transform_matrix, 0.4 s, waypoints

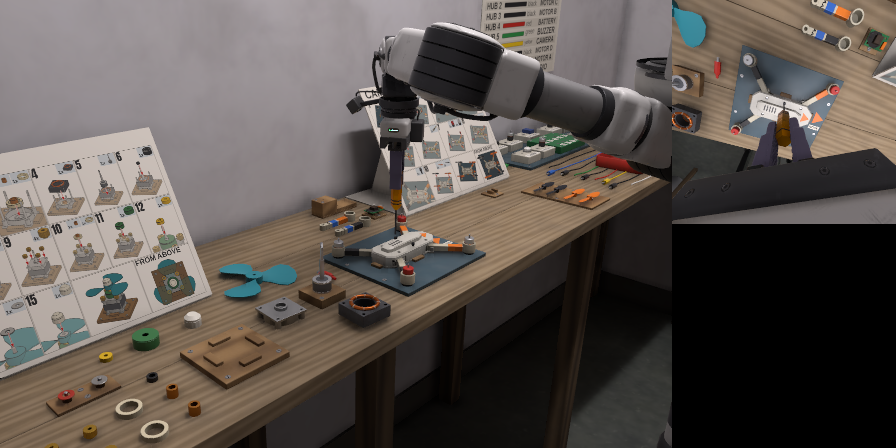R 680 62 150, 0 0 -100, 51 -86 0, 17. Base. Camera -33 948 504, 65 -67 -36, -71 -70 0
matrix: 0.858 0.514 0.001 0.680 0.514 -0.858 -0.003 0.062 -0.001 0.004 -1.000 0.150; gripper: 0.017
base: 0.000 0.000 0.000

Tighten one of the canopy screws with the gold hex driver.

matrix: 0.101 0.995 0.004 0.679 0.995 -0.101 0.000 0.063 0.001 0.004 -1.000 0.153; gripper: 0.008
